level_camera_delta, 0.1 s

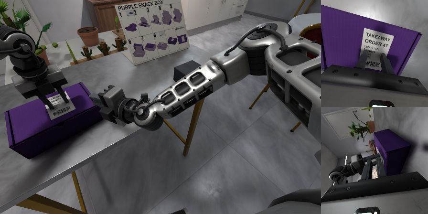R -206 313 329, -85 18 49, 15 98 -9, 14. L -349 343 346, -7 99 8, 76 0 65, 36. Base. Camera 436, 0 73 69, 100 0 0

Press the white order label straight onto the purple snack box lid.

R500500500500500500500 L500505499500500500500 B500500500
